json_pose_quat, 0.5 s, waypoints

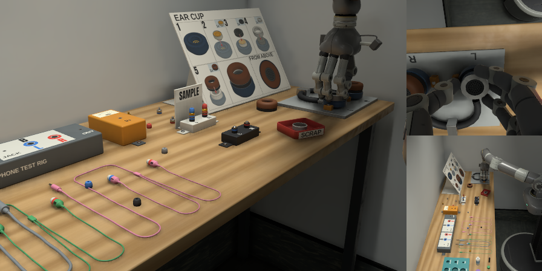R 454 -579 56, 0 0 -100, 19 98 0, 50, tips 0 -37 176, 30 8 174, 0 37 178, -30 26 179. Camera 108 540 326, 55 -76 -34, -81 -59 0
{"arm": {"position": [0.454, -0.579, 0.056], "rotation": [0.001, 0.093, 0.996, 0.001], "gripper": 0.050, "thumb": [0.000, -0.037, 0.176], "index": [0.030, 0.008, 0.174], "middle": [0.000, 0.037, 0.178], "ring": [-0.030, 0.026, 0.179]}}

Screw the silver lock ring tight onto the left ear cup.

{"arm": {"position": [0.474, -0.567, 0.085], "rotation": [0.000, 0.056, 0.998, 0.000], "gripper": 0.078, "thumb": [0.000, -0.050, 0.176], "index": [0.030, 0.049, 0.178], "middle": [0.000, 0.050, 0.178], "ring": [-0.030, 0.047, 0.178]}}
